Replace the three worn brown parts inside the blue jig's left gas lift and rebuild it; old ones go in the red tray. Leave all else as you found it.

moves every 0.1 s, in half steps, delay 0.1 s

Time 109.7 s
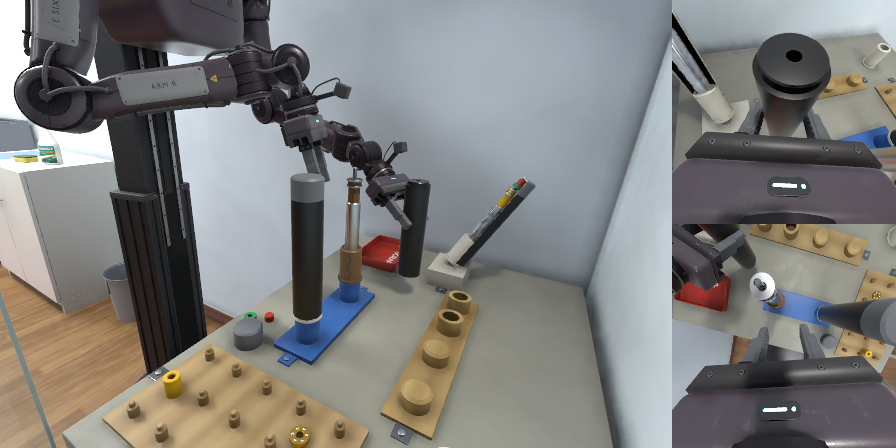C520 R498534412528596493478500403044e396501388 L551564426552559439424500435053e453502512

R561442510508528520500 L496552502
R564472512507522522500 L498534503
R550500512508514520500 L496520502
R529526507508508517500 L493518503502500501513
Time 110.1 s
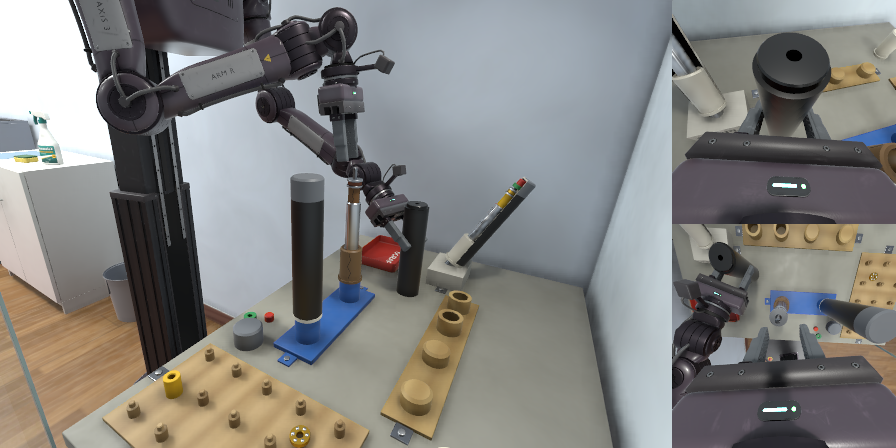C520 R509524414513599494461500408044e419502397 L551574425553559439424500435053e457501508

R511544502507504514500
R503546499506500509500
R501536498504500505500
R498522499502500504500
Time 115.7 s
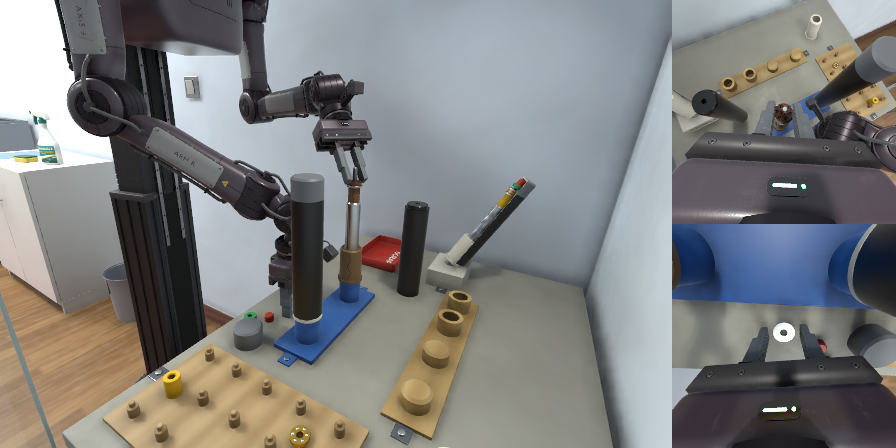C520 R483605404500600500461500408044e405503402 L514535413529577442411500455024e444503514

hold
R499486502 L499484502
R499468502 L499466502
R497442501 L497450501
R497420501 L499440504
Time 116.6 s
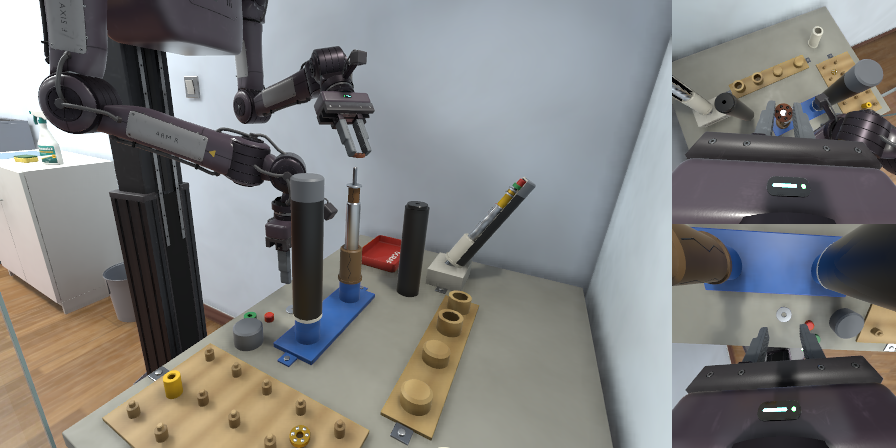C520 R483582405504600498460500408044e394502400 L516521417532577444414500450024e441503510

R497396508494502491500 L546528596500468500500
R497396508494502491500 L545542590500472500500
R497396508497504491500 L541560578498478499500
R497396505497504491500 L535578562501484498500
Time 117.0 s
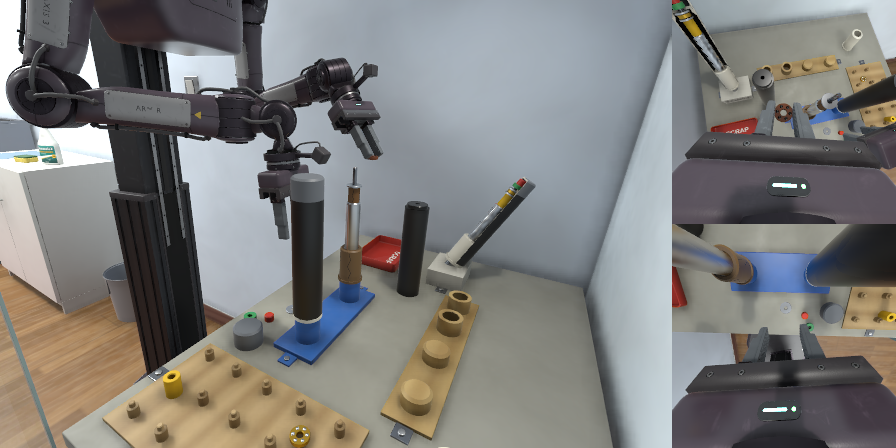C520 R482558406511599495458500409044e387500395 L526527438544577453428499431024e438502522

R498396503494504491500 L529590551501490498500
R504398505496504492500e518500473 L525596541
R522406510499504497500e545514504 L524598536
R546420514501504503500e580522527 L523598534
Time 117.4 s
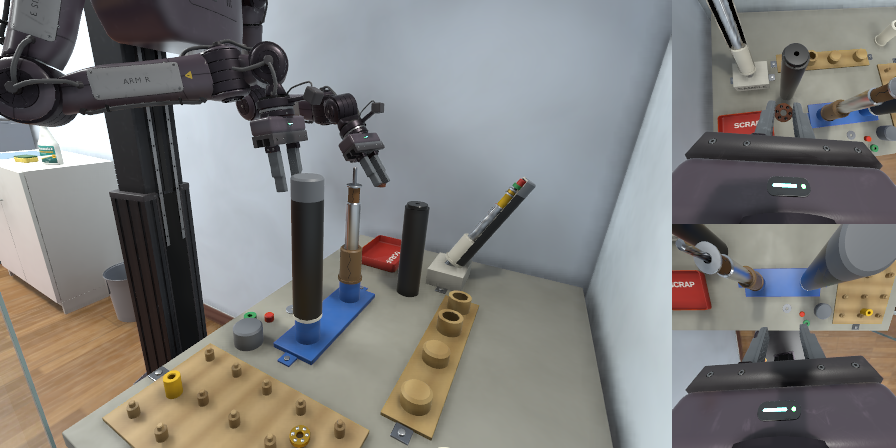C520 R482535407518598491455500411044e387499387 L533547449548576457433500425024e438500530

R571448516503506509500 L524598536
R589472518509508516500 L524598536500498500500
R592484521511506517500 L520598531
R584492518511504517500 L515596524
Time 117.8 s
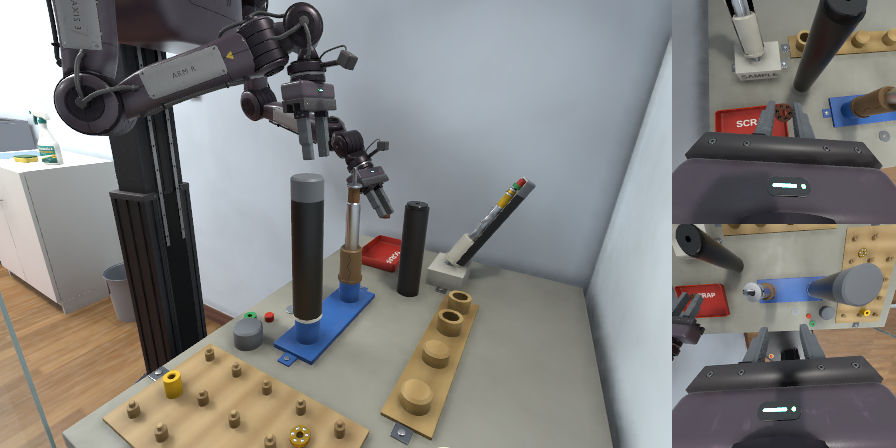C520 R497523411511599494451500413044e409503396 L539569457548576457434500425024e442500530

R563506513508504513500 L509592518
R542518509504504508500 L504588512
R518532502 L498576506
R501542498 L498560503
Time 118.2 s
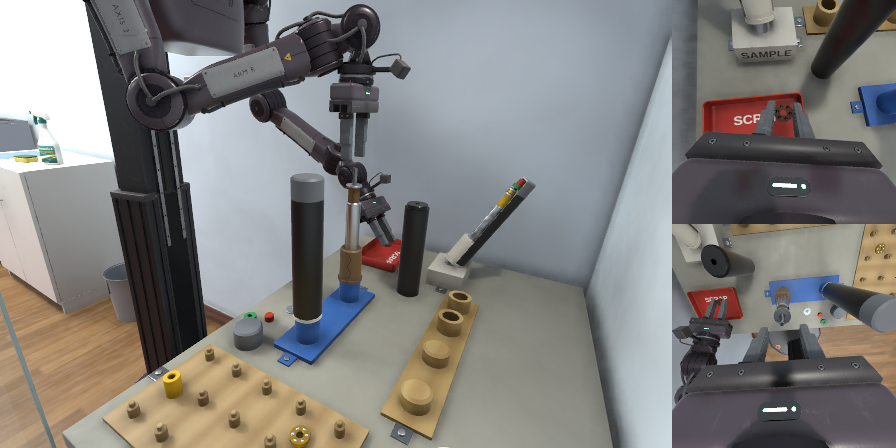C520 R512524414500600499449500414044e428500404 L542588461548576457434500425024e449501525

R497546498501500498500 L497540501
R497544498 L498524499502500501515
R497538501 L498510499
R498526499
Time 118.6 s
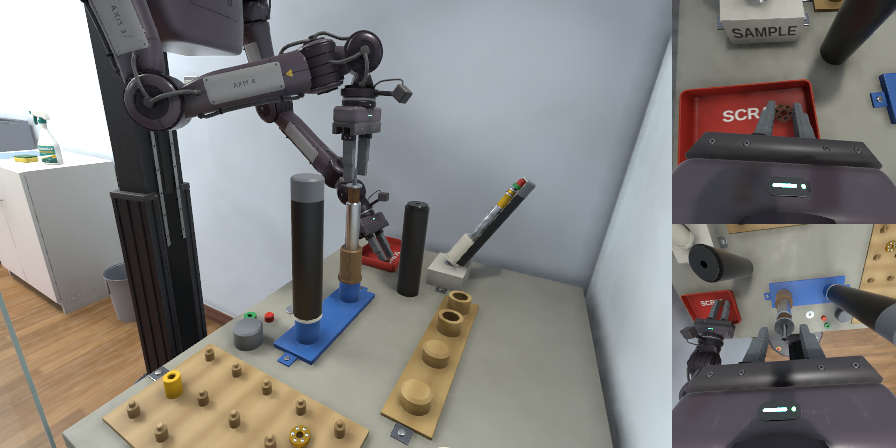C520 R513534414500600500448500415044e426501404 L542601462548577457434500425024e455501519

R498512499
L497498501
hold
R496498499500500500460
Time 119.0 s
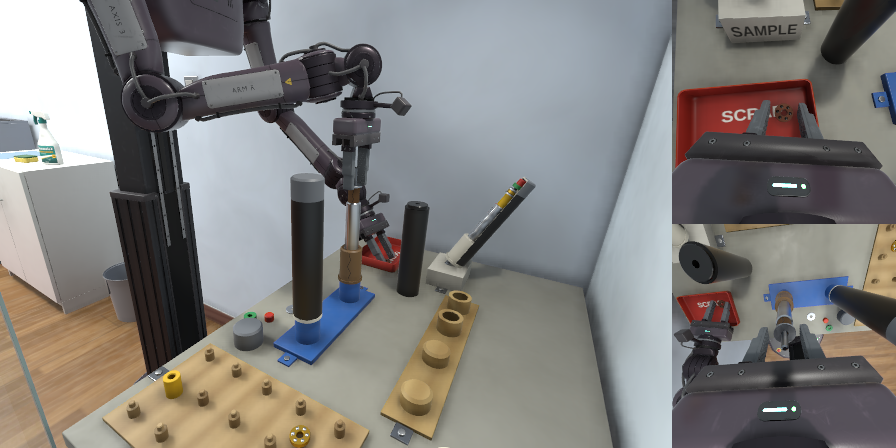C520 R513538414500600500448500415044e425501404 L542602462548577458434500425039e455501519

R497498501500500500460
R498500499500500500460
R498500499500500500462
hold
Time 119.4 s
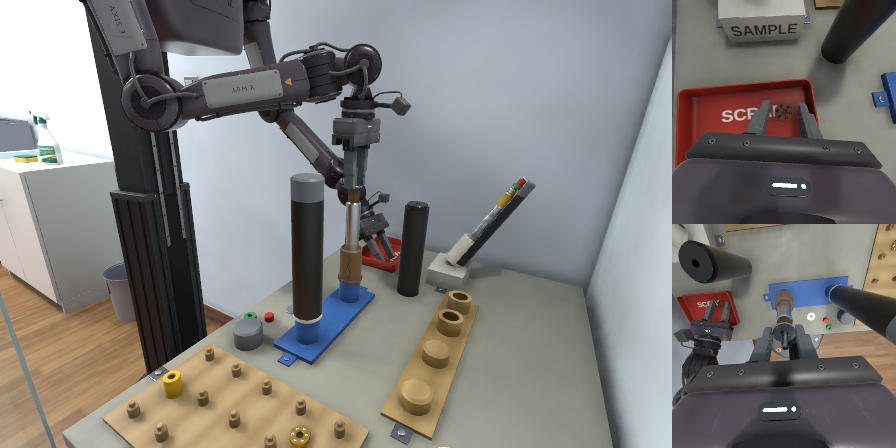C520 R513538414500600500448500415032e425501404 L542602462548577458434500425039e455501519

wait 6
L498498499
L499498497
hold
hold
hold
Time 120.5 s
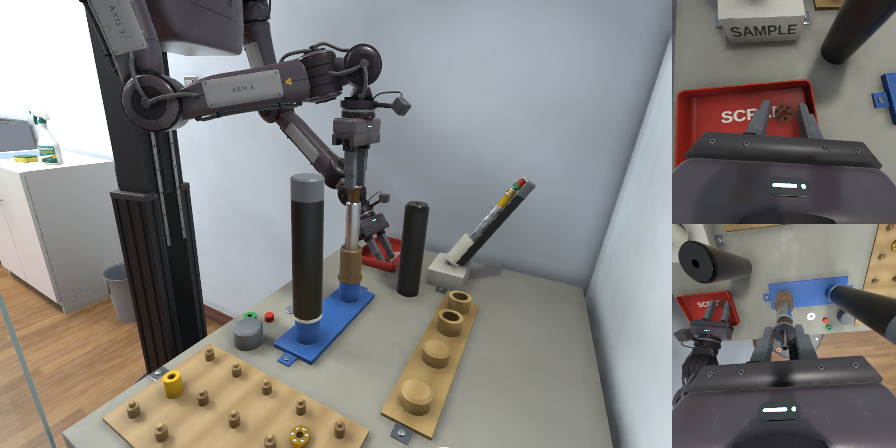C520 R513538414500600500448500415031e425501404 L542602462548577458434500425039e456501518

R498484499 L497484501
R498466499 L497466501
R497446501 L492440497498500499500
R493432500 L483418486497504498521
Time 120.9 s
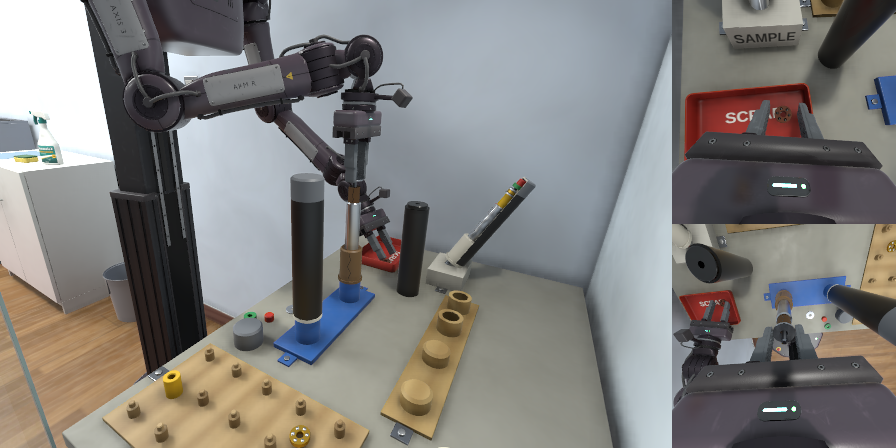C520 R513533414500600500448500415031e426501404 L542597462548577457434500425039e453501521

R476442496498498496500 L461422469496512495500
R458464491496496492500 L437436451494518494500
R429488484492492487500 L420452437493522493500
R408504479489490483500 L414464431491524492500
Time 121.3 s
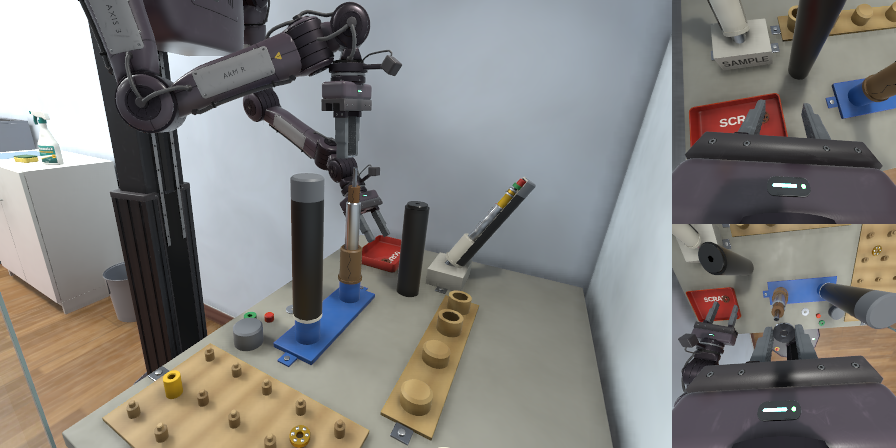C520 R509523414503600498449500414031e423501402 L534582455546574451428500431052e443501529

R398516480491490482500 L411470431491526492500
R401526482493490486500 L414472431490526493500
R418550489496490492500 L427478425491522496500
R440578496499490497500 L445486420492520497500
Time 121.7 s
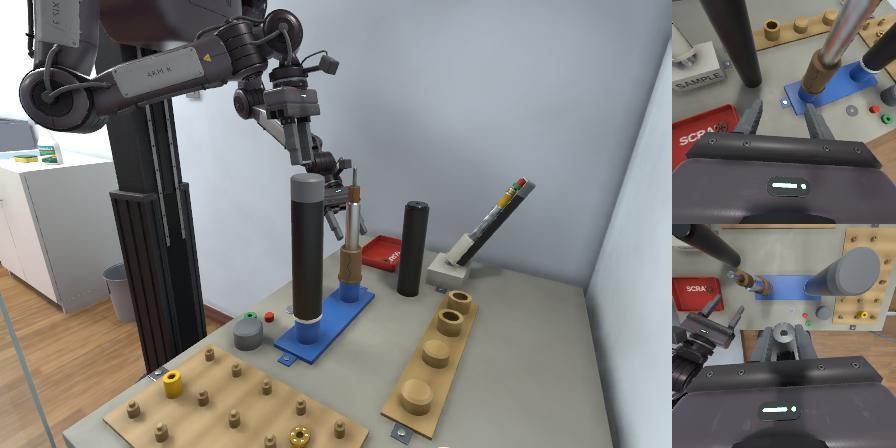C520 R486527409518598492457500410031e396501391 L513575438539567437415500447060e435500531

R462598499502492504500 L477500420495514497500
R477604502503494509500 L505512424497506498500
R484606506503494509500 L520516434
R481606507503494509500 L525516445
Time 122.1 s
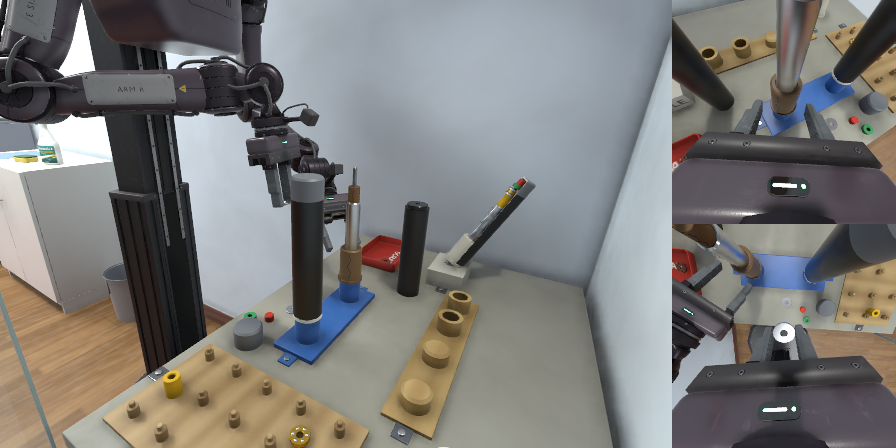C520 R478550409514599494463500407031e383498390 L510575420535564432411500455060e438502522

R479606506505494511500 L518510462
R479606506505494511500 L508504477500502500460
R481604507503496509500 L501500491500502500460
R485602504503496509500 L500498500500500500460
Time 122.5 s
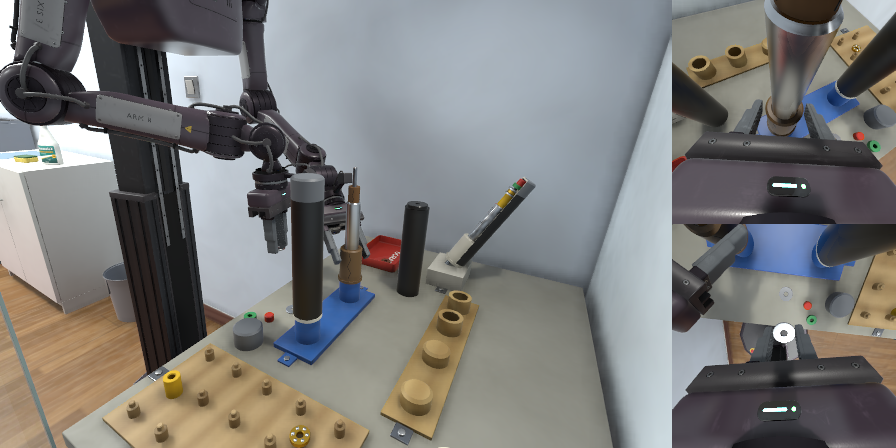C520 R474574409506600498467500406031e383499397 L514578412534564431411500455060e444503513

R489600505503496507500 L499500502
R492594504502498504500
R493578503501498503500 L499498502500500500460
R496560499 L499498502500500500490
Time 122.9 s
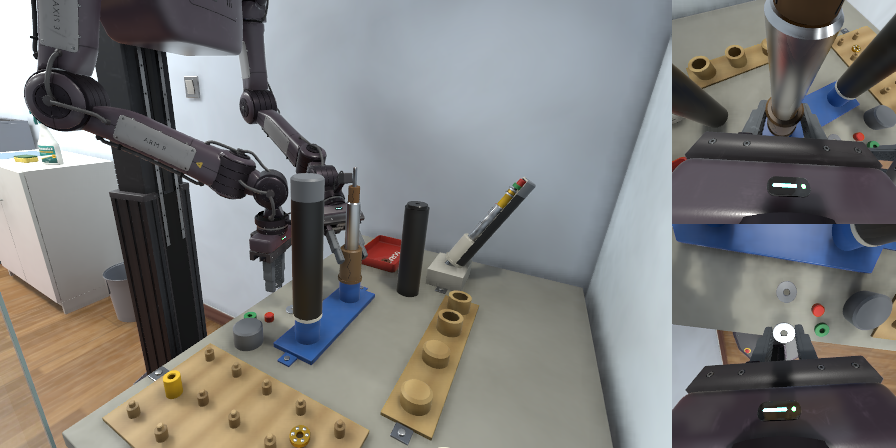C520 R472596410500600500469500405031e390501400 L514578412534564432411500455046e444503513

R497542501 L499498502500500500490
R499526502500500500514 L497498501500500500490
hold
hold
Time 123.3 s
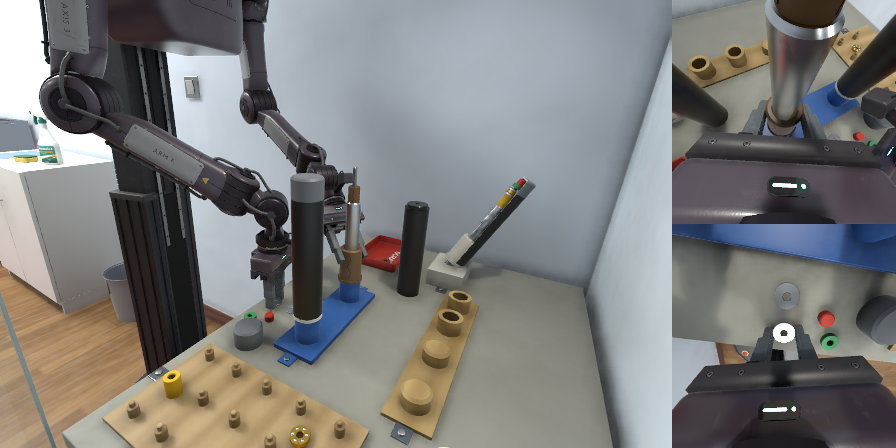C520 R472605410500600500469500405031e395502401 L514578412534564432411500455046e444503513

hold
R497500501
hold
hold
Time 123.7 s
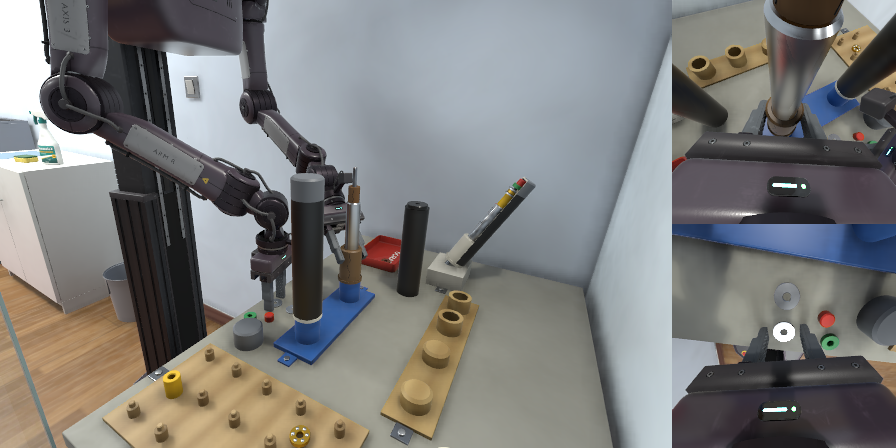C520 R472605410500600500469500405045e395502401 L514578412534564432411500455046e444503513

hold
hold
L499498502
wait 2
R500484500 L499484504
R500466500 L498466503
R499444502499500497500 L499440502
R502428504497500493500 L499420502
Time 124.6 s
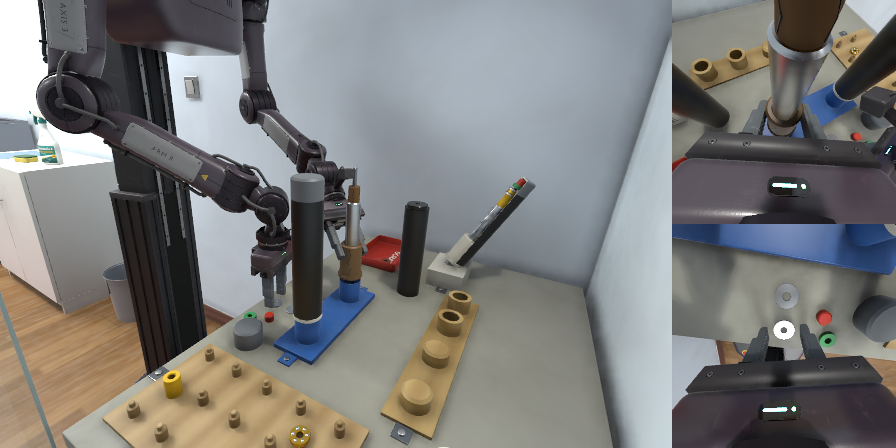C520 R472602410500600500469500405045e394502400 L514575412534564432411500455046e443503514

R517434507494500484500e472492469 L498410503
R530448508491498474500 L499408502
R535462509490498469500 L499410502
R538472511490498464500 L500408500e491500503
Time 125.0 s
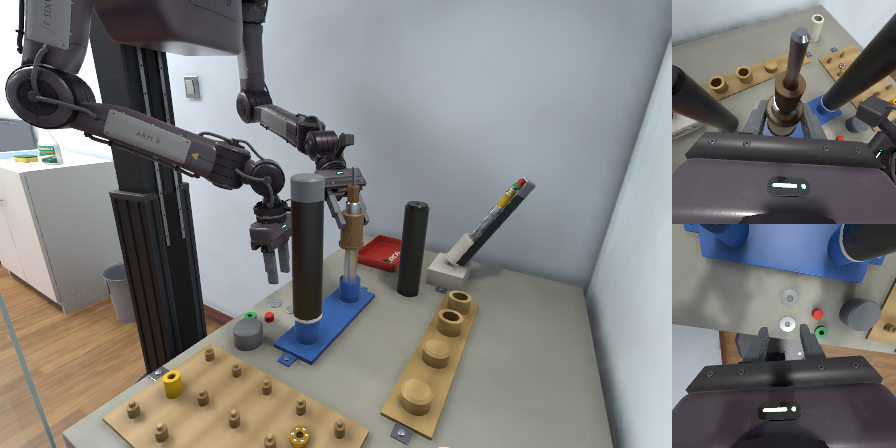C520 R476587411512599496470500405045e387500394 L514555412534565432411500455046e440503519

R537480513488498463500 L498408499e492500497
R538480511488498463500 L498408499
R537482510489498466500 L499408502
R535480512489498466500 L499408502
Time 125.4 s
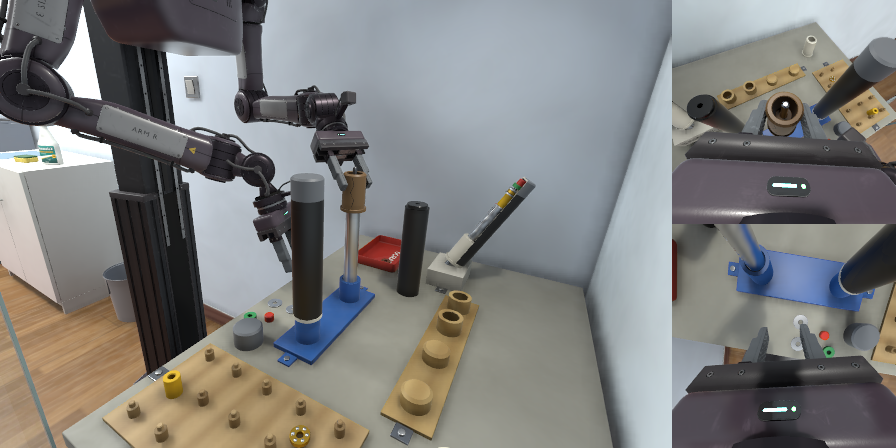C520 R483583413535593489471500404045e389498384 L514538412534565432411500455046e439503519

R537480513488498463500 L500410500
R538482511488498463500 L501414503
R542482509489498466500 L507434519498496499500
R546488507491498470500 L515458539498492499500
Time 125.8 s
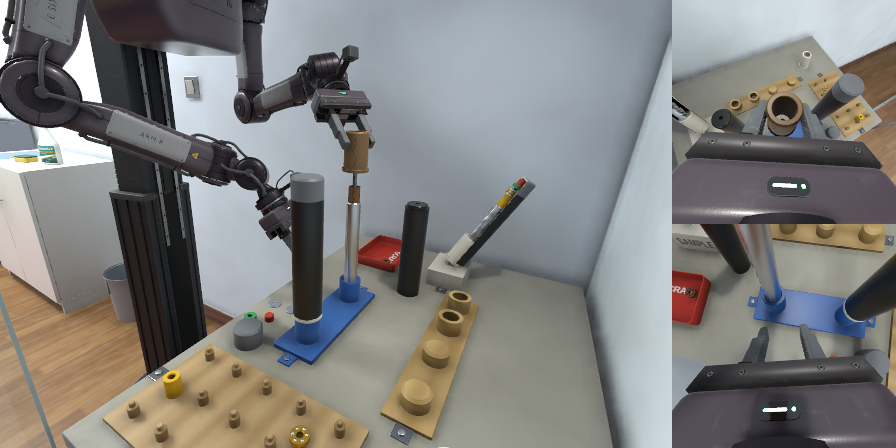C520 R493578416562577482473500404045e392499384 L515515413534564432411500455046e440503514

R554498502492498476500 L526484565500486500500e477500506
R562508493495500482500 L537502592500480500500e469498520
R560516490 L542510603500478500500
R554520488499500497500 L544516604500478500500
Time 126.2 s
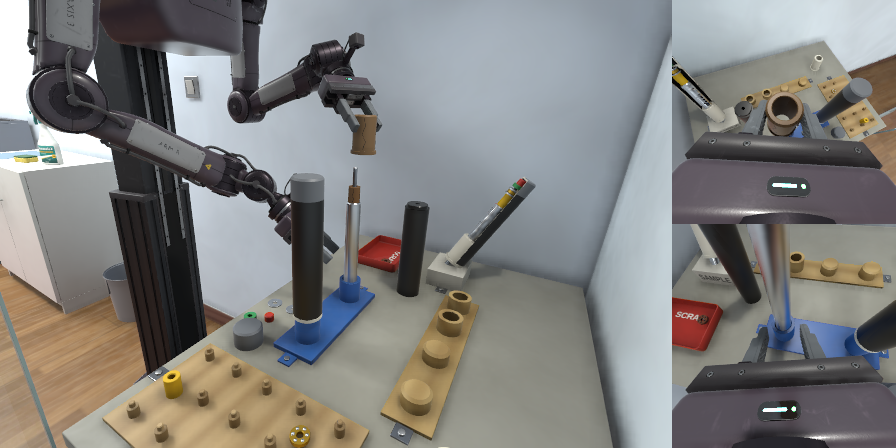C520 R505578416575562479474500404045e399501389 L520511427542564435416500446046e435503516

R538516490 L543530598500480500500
R522510493500500500460 L541544590500480500500
R508502496502500501460 L537562578500480500500
R499500497502500501460 L534576568501482498500
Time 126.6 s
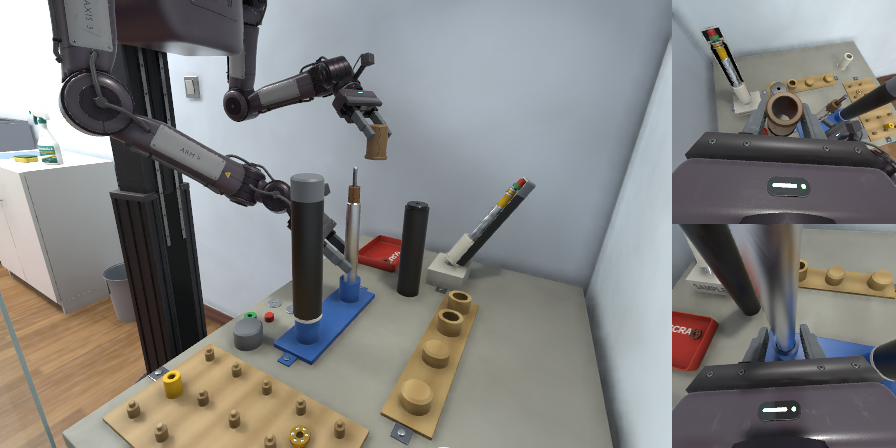C520 R515582414576561479473500404045e407502392 L530517449551564443426499433046e429501524

L529586558501484498500
R498498499500500500460 L527594549500486500500e488496504
R498498499500500500470 L527596547500486500500
L526594544501486498500
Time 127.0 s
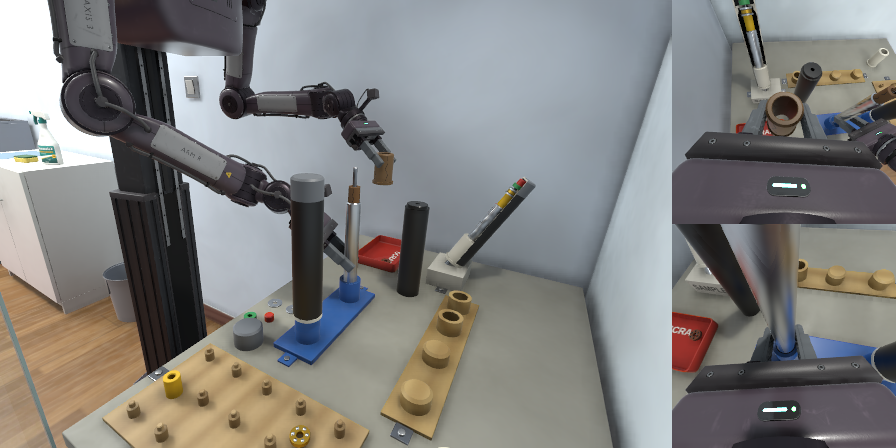C520 R515582414576562479473500404030e407502392 L536534461557564449433500425046e425500528

L526594544501486498500
L525594546500488500500
L523594542500488500500
L520594535500490500500
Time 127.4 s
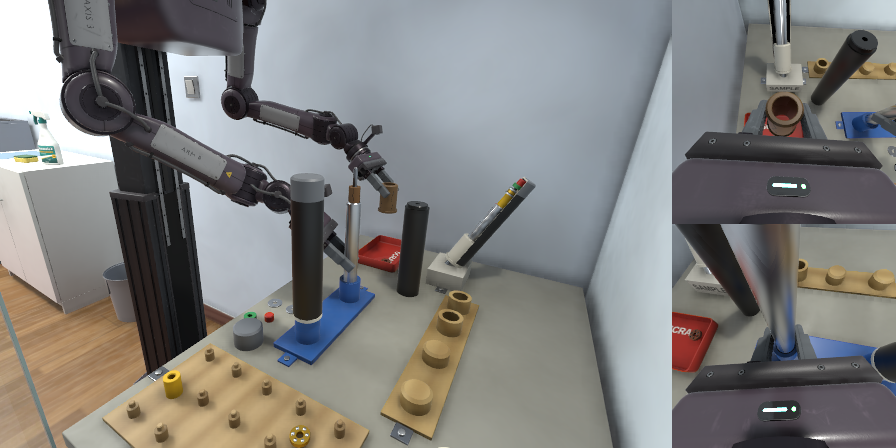C520 R515582414576562479473500404029e407502392 L544559473563564455442500418046e428500527

L512594525500492500500
L508590517500494500500
L503578509
L499562504
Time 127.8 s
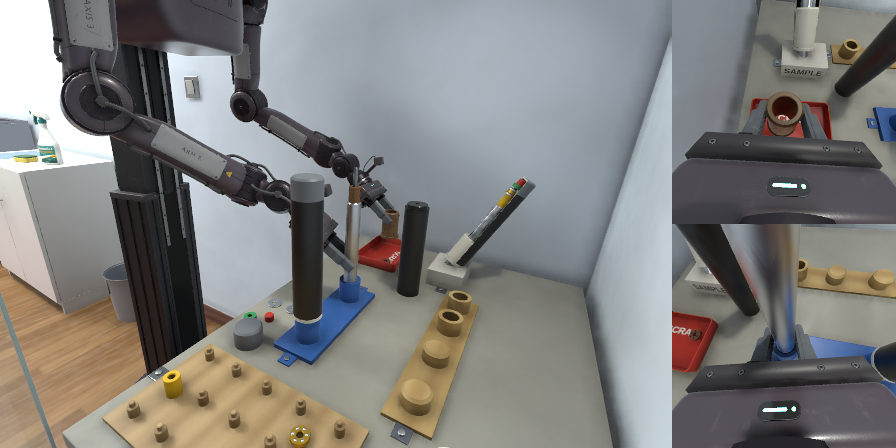C520 R515582414576562479473500404029e407502391 L547580479566564459448500415046e436502524

L497544501
L496526499502500501515
hold
L497500501
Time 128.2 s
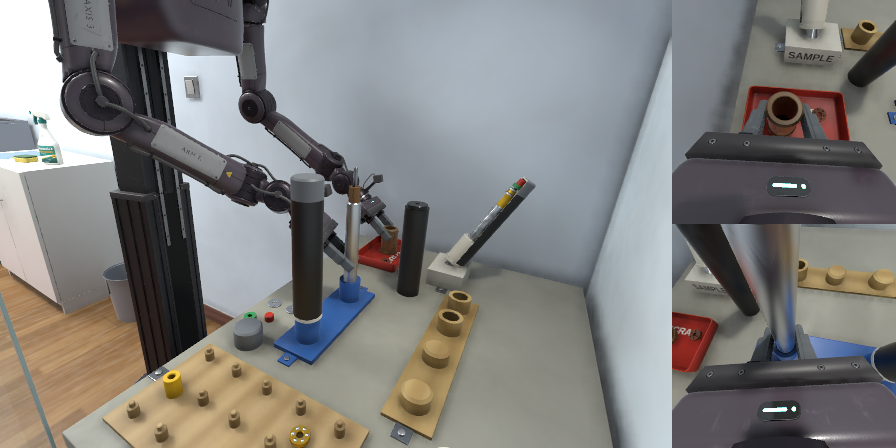C520 R515582414576562479473500404029e407502392 L548591480565564460448500415046e442502522

L498498499
hold
hold
hold
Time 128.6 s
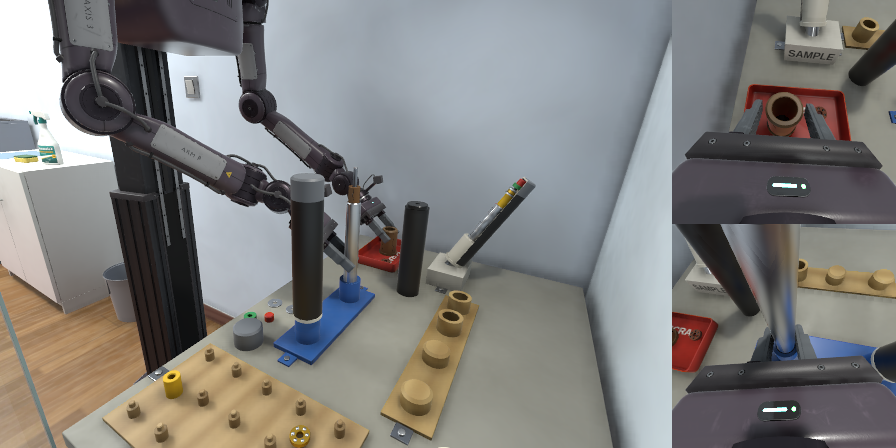C520 R515582414576562479473500404029e407502392 L548591480565564460448500415061e442502522

hold
hold
hold
L498500499
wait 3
L498482499
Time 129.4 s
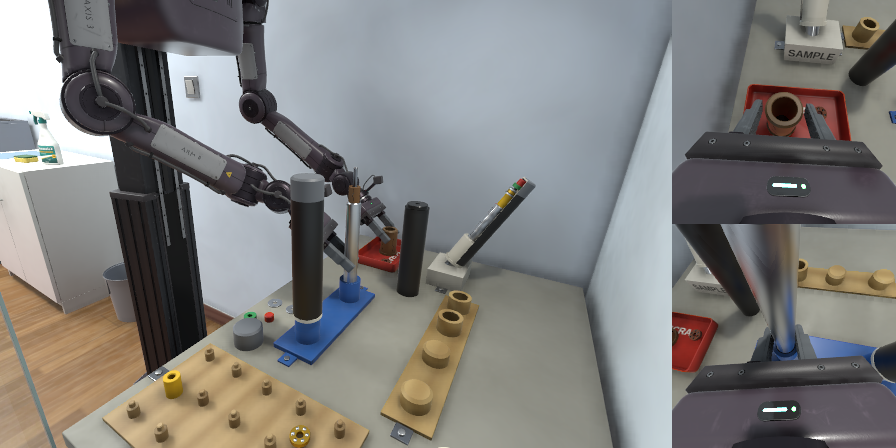C520 R515582414576562479473500404029e407502392 L548592480565564460448500415061e442502521

L497462498
L493438496
L487416487500504500475
L471410468502510501500
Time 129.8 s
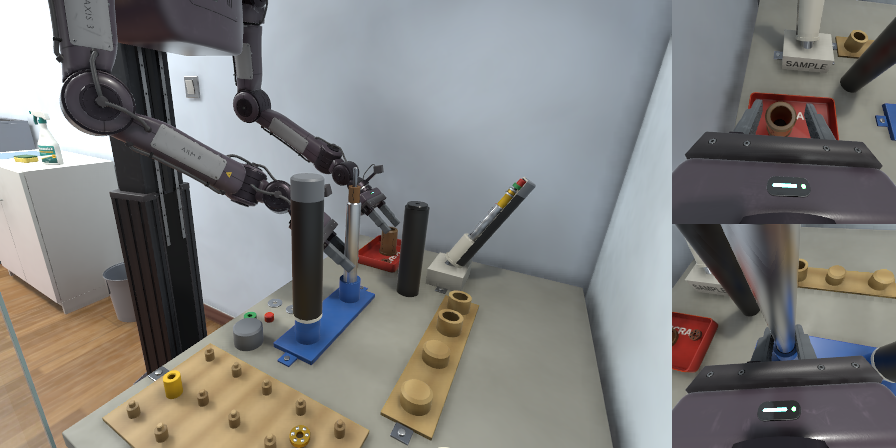C520 R515582414576562479473500404029e407502392 L547581479565564460448500415061e437502523

L454418450502516504500
L442430435504522505500e465494505
L437438429506524506500
L434440427506524506500
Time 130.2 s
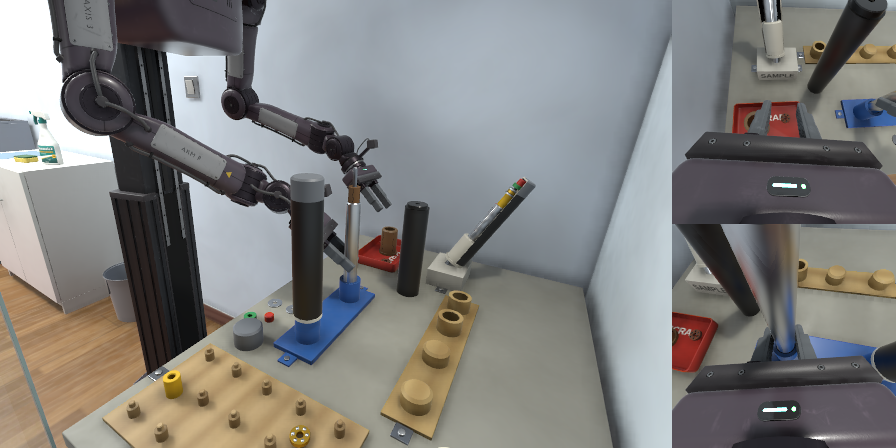C520 R515582414576562479473500404029e407502392 L538566469558567454438500421036e428500527

L432442428504524505500
L432442428504526505500
L434442429507526504500
L434442429507524504500
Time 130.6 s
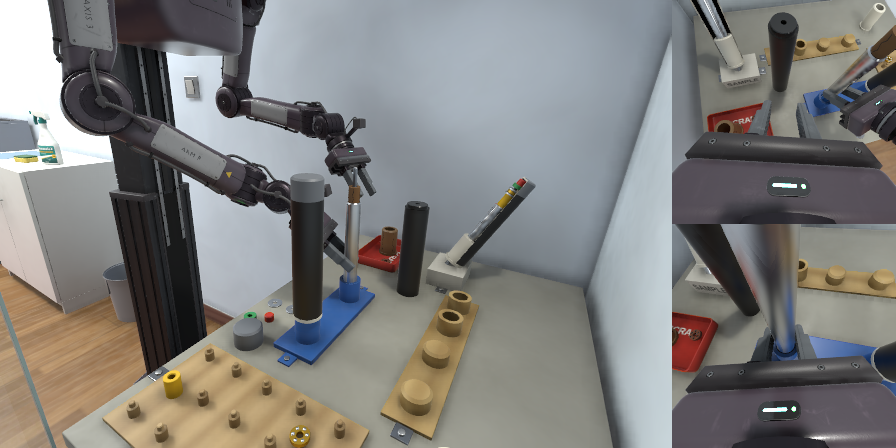C520 R515582414576562479473500404029e407502392 L522551451544572447423500436036e423499527

L435442428505524503500
L443448423505522503500
L455460419505520503500
L482482418503514502500
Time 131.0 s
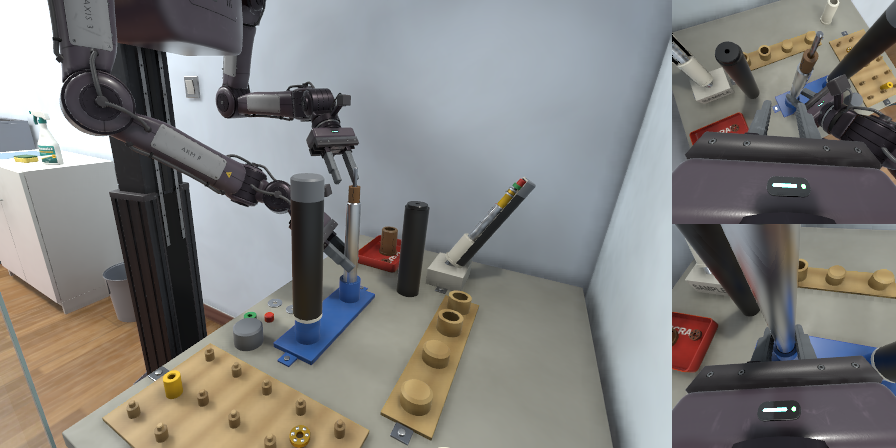C520 R515582414576562479473500404029e407502392 L509539434533576443413500450036e424500525

L509504422502508501500
L522514431
L525514442
L518510459
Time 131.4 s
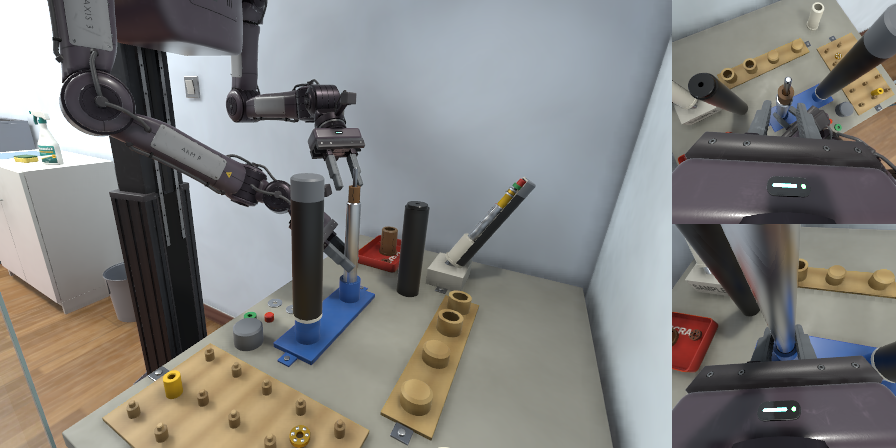C520 R515582414576562479473500404029e407502392 L512540417529577443411500455036e434503515

L509504475
L502500489
hold
R499498502498500499500
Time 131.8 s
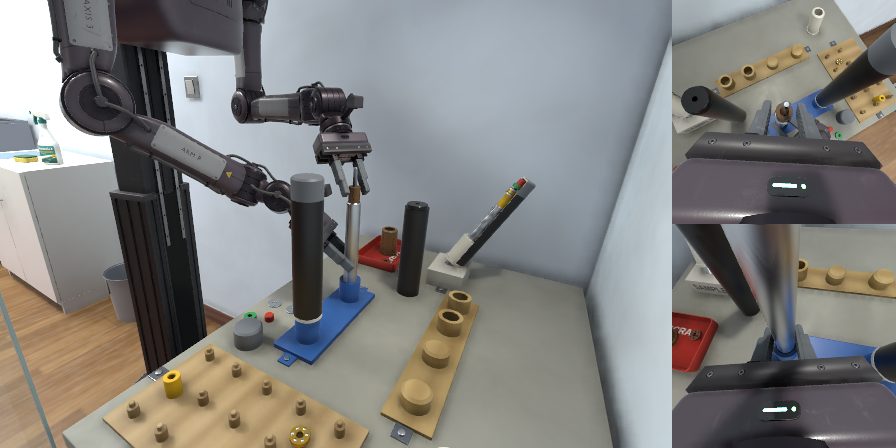C520 R515582414576562479473500404029e407502392 L514541412529577443411500455036e439503511

L499500502500500500464
hold
hold
R498498499
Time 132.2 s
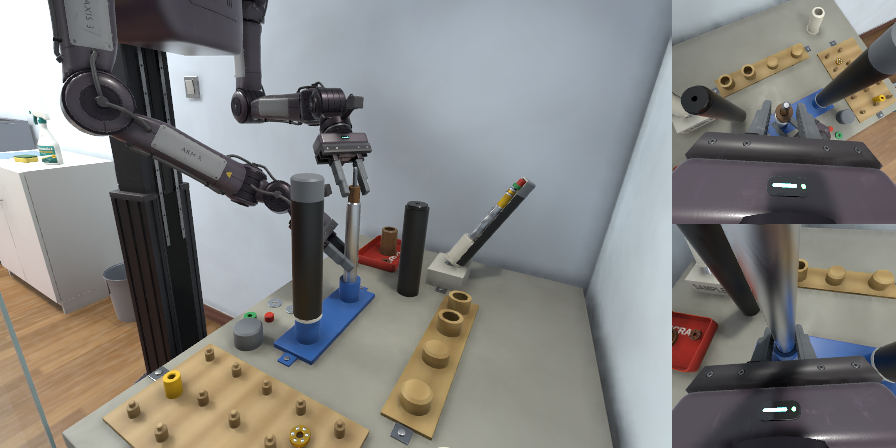C520 R515582414576562479473500404029e407502392 L514541412529577443411500455036e439503511

L497498501
hold
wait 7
L498498503
hold
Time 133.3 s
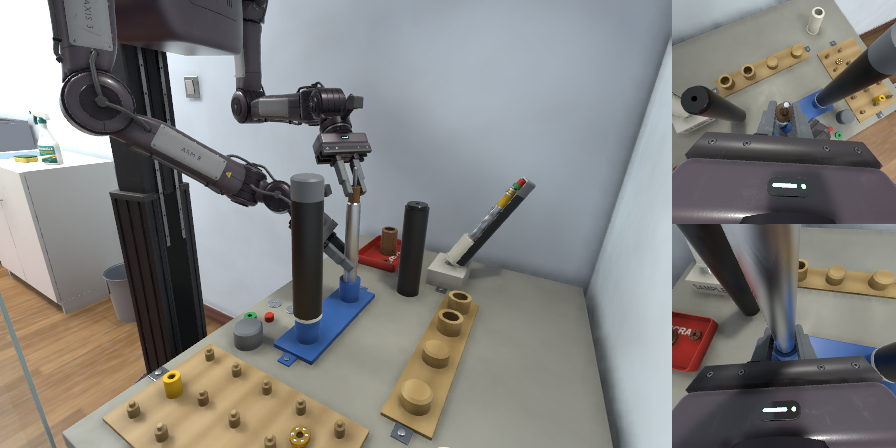C520 R515582414576562479474500404029e407502392 L514541412529577443411500455021e439503511

hold
hold
R498502499 L497484501
R498506499 L497468501
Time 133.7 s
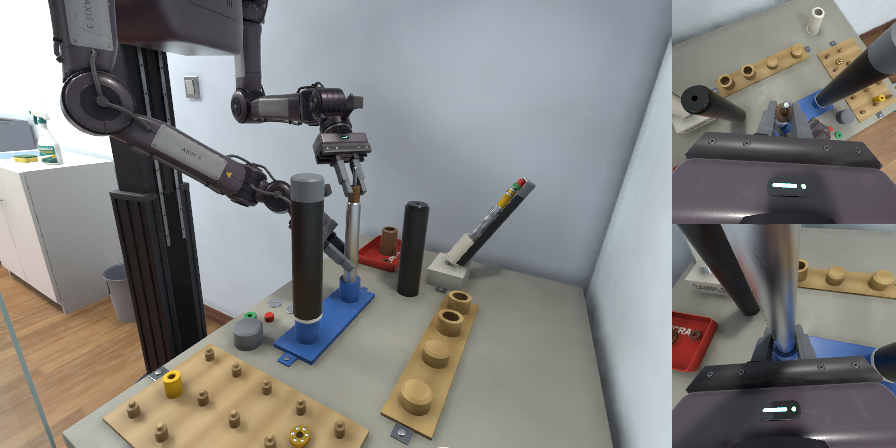C520 R515582414576562479474500404029e407502392 L514541413529576442411500455021e439503511

L500446500
L500432500
L499422502
R498506499 L498422503
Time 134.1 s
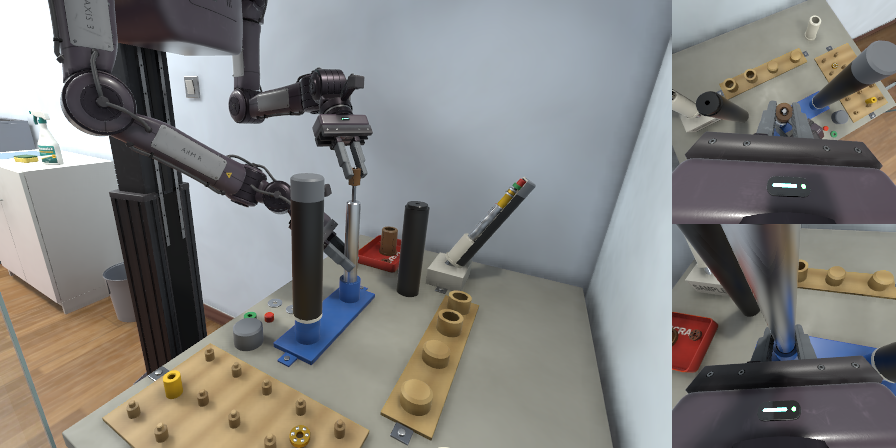C520 R515582414576561479473500404029e407502392 L514531413529577443411500455021e438503509

R498502499 L501434513498496499500
R498500499500500500515 L505448525498490499500
R498498499 L510480550502480501500
L517506569502470501500
